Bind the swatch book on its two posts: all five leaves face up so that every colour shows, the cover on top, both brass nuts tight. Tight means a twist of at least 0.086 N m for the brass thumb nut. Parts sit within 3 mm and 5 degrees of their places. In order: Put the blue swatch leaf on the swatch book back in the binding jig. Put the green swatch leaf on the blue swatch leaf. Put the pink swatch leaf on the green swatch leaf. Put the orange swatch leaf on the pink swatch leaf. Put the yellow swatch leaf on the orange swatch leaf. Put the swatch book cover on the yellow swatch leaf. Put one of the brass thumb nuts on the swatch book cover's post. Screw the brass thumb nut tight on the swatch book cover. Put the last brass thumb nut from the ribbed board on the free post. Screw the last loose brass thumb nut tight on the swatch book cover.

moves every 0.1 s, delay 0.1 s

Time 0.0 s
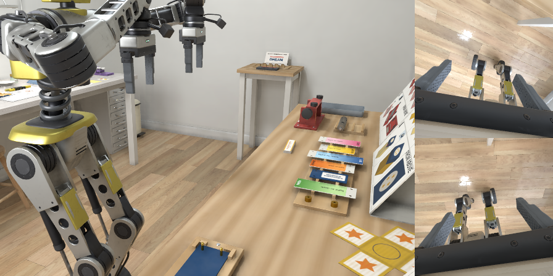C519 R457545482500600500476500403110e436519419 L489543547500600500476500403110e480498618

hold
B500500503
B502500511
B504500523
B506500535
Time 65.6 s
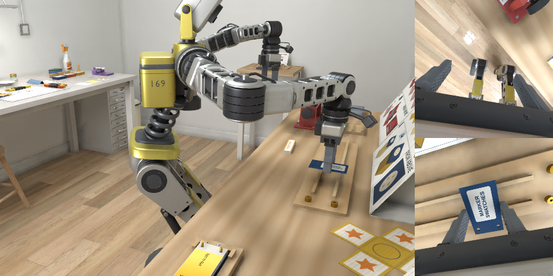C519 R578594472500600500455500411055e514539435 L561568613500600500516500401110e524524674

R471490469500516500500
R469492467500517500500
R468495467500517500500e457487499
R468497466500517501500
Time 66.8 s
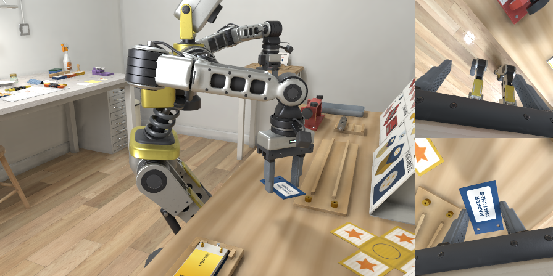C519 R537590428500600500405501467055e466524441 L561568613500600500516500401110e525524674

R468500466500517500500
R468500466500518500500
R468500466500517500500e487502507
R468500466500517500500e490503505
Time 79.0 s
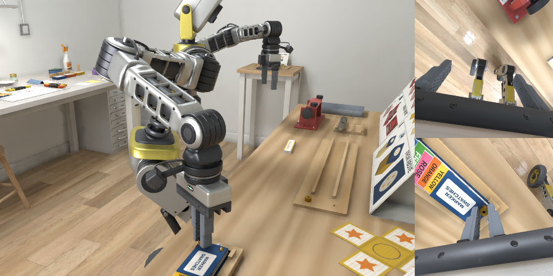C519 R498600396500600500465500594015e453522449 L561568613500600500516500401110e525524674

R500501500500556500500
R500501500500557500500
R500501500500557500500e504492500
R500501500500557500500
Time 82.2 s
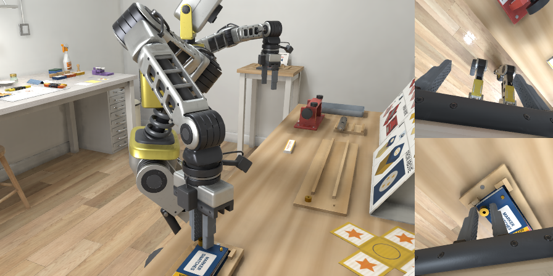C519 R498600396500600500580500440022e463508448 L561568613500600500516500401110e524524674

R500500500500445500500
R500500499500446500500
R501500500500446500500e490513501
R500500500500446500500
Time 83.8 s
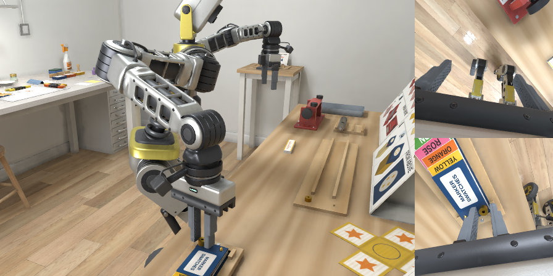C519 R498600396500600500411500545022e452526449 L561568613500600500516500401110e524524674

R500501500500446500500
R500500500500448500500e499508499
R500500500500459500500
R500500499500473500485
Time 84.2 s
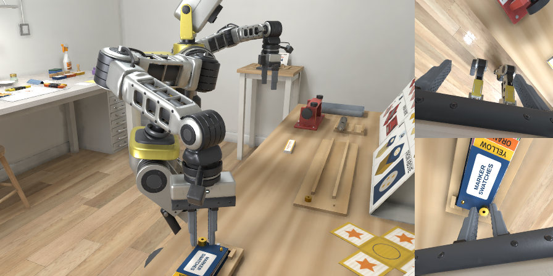C519 R498600396500600500404500473022e451529449 L561568613500600500516500401110e524524674

R500500500500487500500
hold
hold
R500500500500504500500
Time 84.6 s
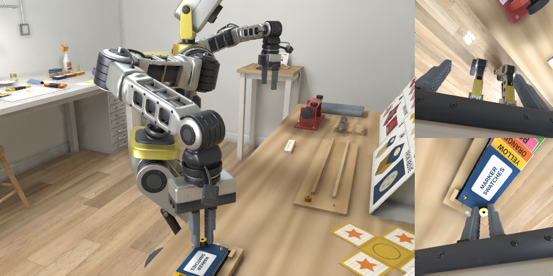C519 R498600396500600500407501462015e451529449 L561568613500600500516500401110e524524674

R500500500500524500500
R500500500500545500500e502496499
R500500500500555500500
R500500500500556500500
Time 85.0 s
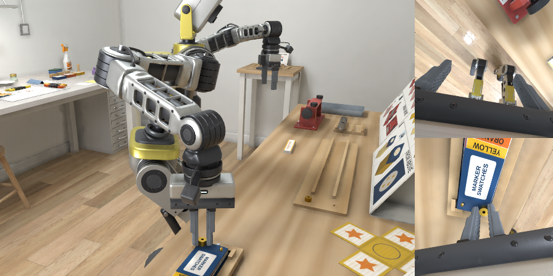C519 R498600396500600500402500518015e451527449 L561568613500600500516500401110e524524674

R500500500500556500500e502493500
R500500500500557500500
R500500500500557500500e503494499
R500500500501557500500
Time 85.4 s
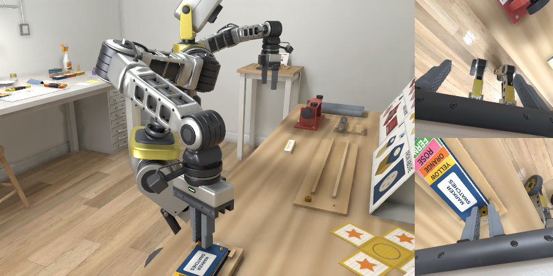C519 R498600396500600500449500586015e453524449 L561568613500600500516500401110e524524674

R500500500500557500500
R500500500500557500500e503492500
R500500500500556500500
R500500500500556500500
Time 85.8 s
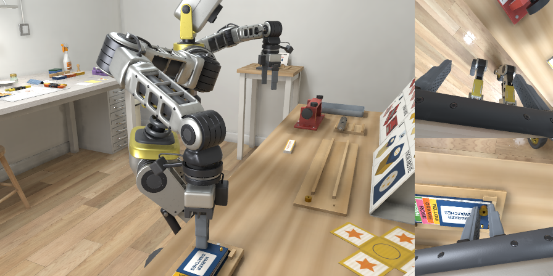C519 R498600396500600500532500595015e454520448 L561568613500600500516500401110e525524674

R500500500500557500500e505491500
R500500500500557500500
R500500500500557500500
R500500501500557500500e507489500
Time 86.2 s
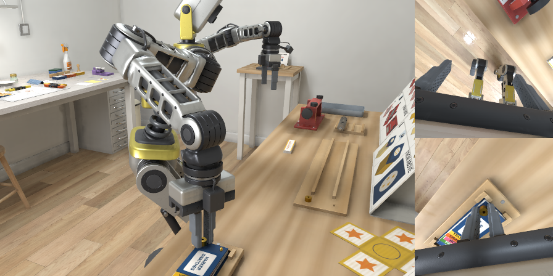C519 R498600396500600500593500537015e457515448 L561568613500600500516500401110e524524674

R500500501500556500500
R500500500500556500500
R500500500501557500500e510488499
R500500500501557500500
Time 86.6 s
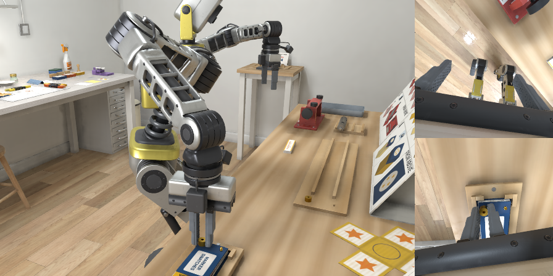C519 R498600396500600500589500454015e461510448 L561568613500600500516500401110e525524674

R500500500500556500500
R500500501500556500500e512488500
R500500501500557500500
R500500500500557500500
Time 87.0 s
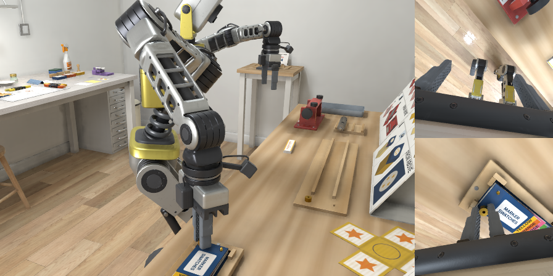C519 R498600396500600500523500403015e467505448 L561568613500600500516500401110e525524674

R500500500500556500500e516489499
R500500500500552500500
R500500500500533500500
hold
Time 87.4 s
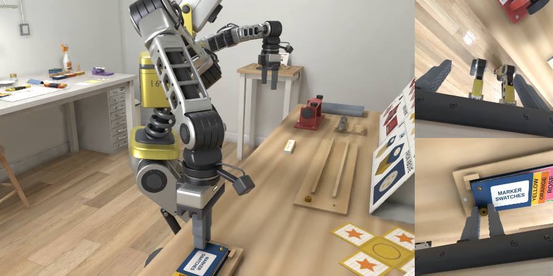C519 R498600396500600500454500411015e473500448 L561568613500600500516500401110e524524674

R500500500500502500500
hold
hold
R500500500500499500514
R500500500500499500507
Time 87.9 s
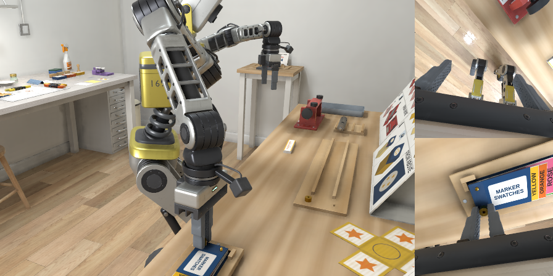C519 R498600396500600500453500412026e474500448 L561568613500600500516500401110e525524674

hold
hold
R500500500500497500500
R500500500500477500500
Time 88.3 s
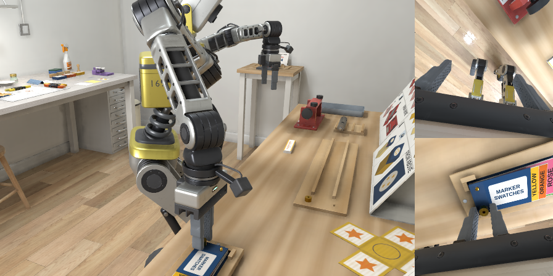C519 R498600396500600500455500411022e473500448 L561568613500600500516500401110e525524674

R500500500500456500500e484510501
R500500500500447500500
R500499500500446500500
R500499500500446500500e484513500
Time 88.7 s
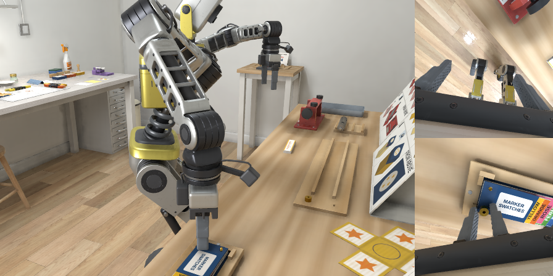C519 R498600396500600500526500403022e467505448 L561568613500600500516500401110e524524674

R500500500500446500500
R500501500500446500500
R500501500499445500500e488513501
R500500500499445500500
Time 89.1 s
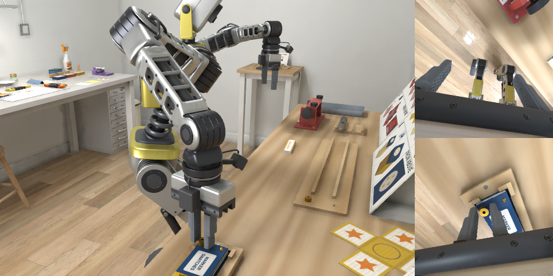C519 R498600396500600500589500454022e461511448 L561569613500600500516500401110e524524674

R500499500500446500500
R500500500500446500500e491512500
R500501500500446500500
R500500500500445500500
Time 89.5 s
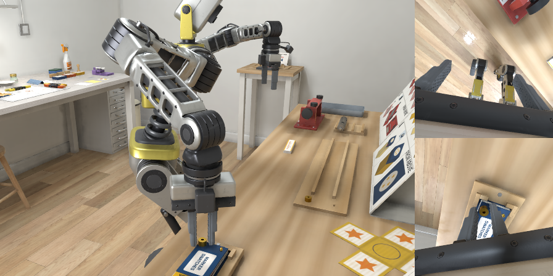C519 R498600396500600500594500534022e457516448 L561568613500600500516500401110e525524674

R500500500500445500500e493512500
R500500500500446500500
R500500500500446500500
R500500500500445500500e495510501
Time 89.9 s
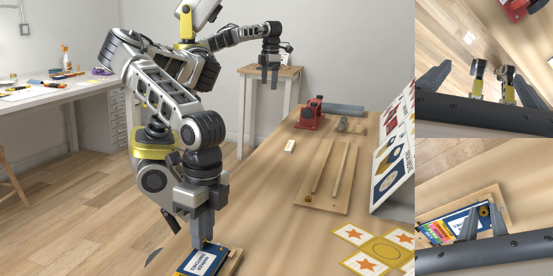C519 R498600396500600500538500592022e454520448 L561568613500600500516500401110e524524674

R500500500500445500500
R500500500500446500500
R500500500500446500500e496509500
R500500500500445500500
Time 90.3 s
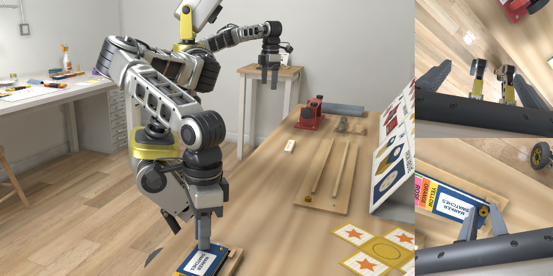C519 R498600396500600500458500591022e453524449 L561568613500600500516500401110e524524674

R500500500500445500500
R501500500500446500500e498508500
R501500500500446500500
R499500500500445500500
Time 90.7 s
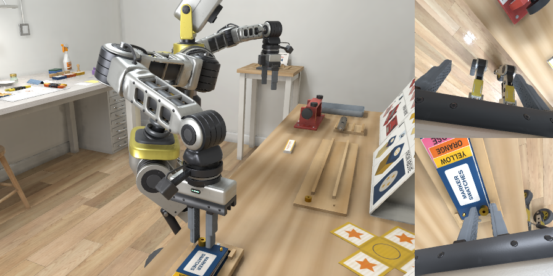C519 R498600396500600500405500530022e451527449 L561569613500600500516500401110e524524674

R500500500500448500500e498507500
R500500500500460500500
R500500500500473500485
R500500500500487500500
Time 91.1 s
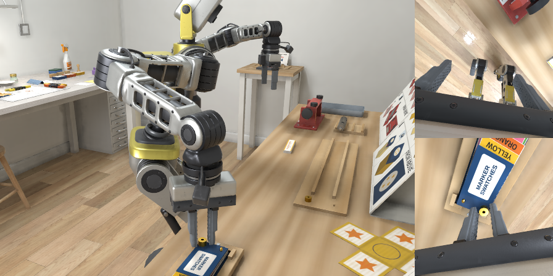C519 R498600396500600500405500469022e451529449 L561568613500600500516500401110e524524674

R500500500500496500500
hold
hold
hold
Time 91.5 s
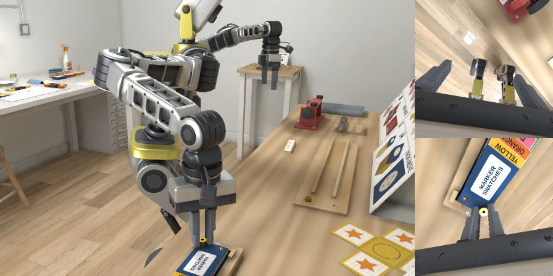C519 R498600396500600500406500466015e451529449 L561568613500600500516500401110e524524674

R500500500500504500500
R500500500500524500500
R500500500500545500500e501496500
R500500500500554500500
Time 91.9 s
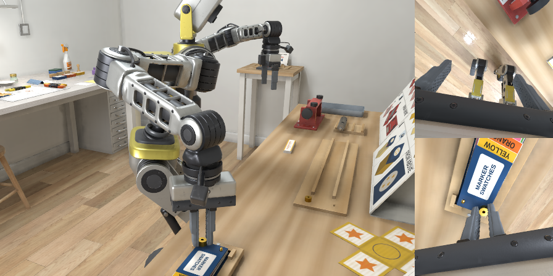C519 R498600396500600500400500501015e451528449 L561568613500600500516500401110e524524674

R500500500500556500500
R500500500500556500500e502494500
R500500500500556500500
R500500500500556500500e502494500
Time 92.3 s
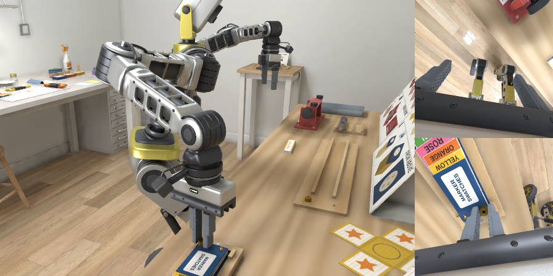C519 R498600396500600500434500575015e452525449 L561569613500600500516500401110e524524674

R500500500500556500500
R500500500500557500500
R500500500500557500500e503493500
R500500500500556500500
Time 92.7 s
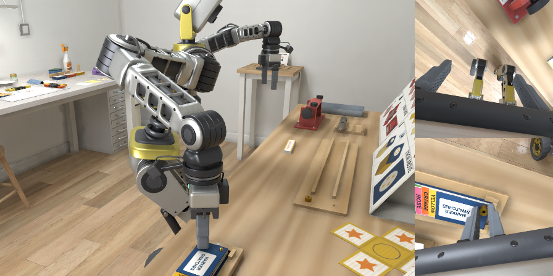C519 R498600396500600500514500599015e454522448 L561569613500600500516500401110e525524674

R500500500500556500500
R500500501500556500500e504491500
R500500500500556500500
R500500501500556500500
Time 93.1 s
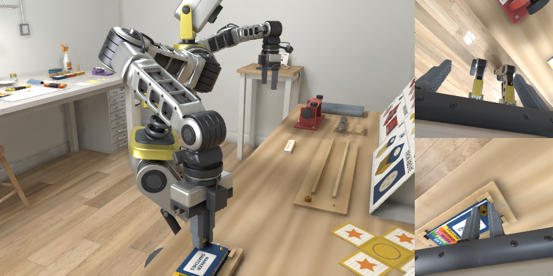C519 R498600396500600500584500555015e456517448 L561568612500600500516500401110e525524674

R500500501500556500500
R500500501500556500500e507489500
R500500501500556500500
R500500501501556500500
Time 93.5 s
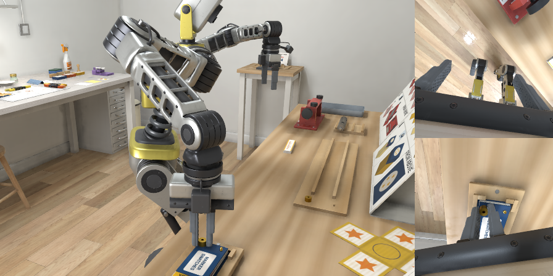C519 R498600396500600499596500473015e460512448 L561568612500600500516500401110e525524674

R500500501501556500500e510489499
R500500501500556500500
R500500501500556500500
R500500500500556500500e514489499
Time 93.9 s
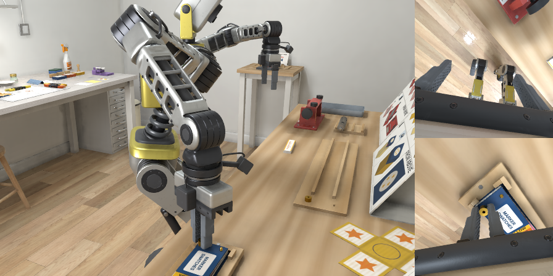C519 R498600396500600500543500410015e465506448 L561568613500600500516500401110e524524674

R500500500501556500500
R500500500500556500500
R500500500500553500500e515489500
R500500500500533500500
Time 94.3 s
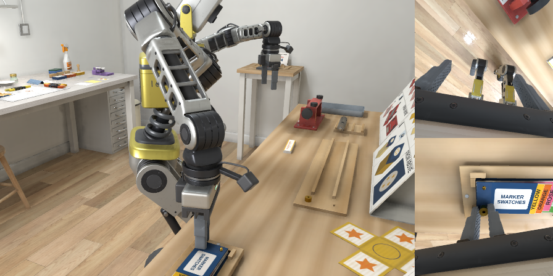C519 R498600396500600500462500407015e472502448 L561568613500600500516500401110e524524674

R500500500500511500500
hold
hold
R500500500500500500514
R500500500500500500507
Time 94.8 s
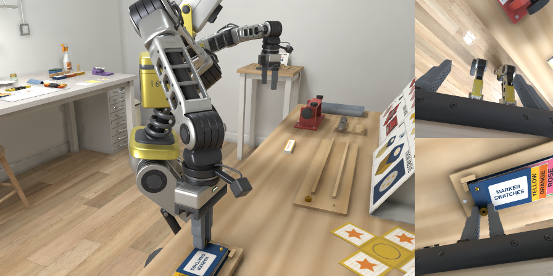C519 R498600396500600500453500412015e472501448 L561568613500600500516500401110e524524674

hold
hold
R500500500500487500500
R500500500500465500500
